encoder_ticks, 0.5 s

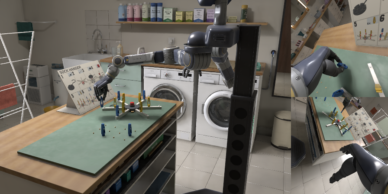R joints 107 43 -50 111 86 -116 -53, 270 -402 172, 0 0 -100, 71 71 0, 96, tips 15 -12 123, 21 106 124, 4 106 125, -13 107 122, -28 104 102. L joints -43 85 96 63 -109 -51 35, 643 186 122, -1 0 -100, -68 -74 1, 3, tips 15 -33 125, 16 -58 126, 7 -45 64, -10 -42 57, -22 -42 51. Torso joints 615. Base. Camera -252 1441 603, 42 -86 -30, -90 -43 -1
3261,2538,1480,3313,3024,733,1444,96,15,-12,123,21,106,124,4,106,125,-13,107,122,-28,104,102,1555,3011,3137,2769,813,1467,2450,3,15,-33,125,16,-58,126,7,-45,64,-10,-42,57,-22,-42,51,615,0,0,2048

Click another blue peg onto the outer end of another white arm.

3260,2539,1480,3314,3025,732,1446,96,15,-12,123,21,106,124,4,106,125,-13,107,122,-28,104,102,1562,2997,3154,2625,814,1509,2415,0,16,-42,122,17,-50,123,7,-45,65,-10,-43,57,-22,-41,52,615,0,0,2048
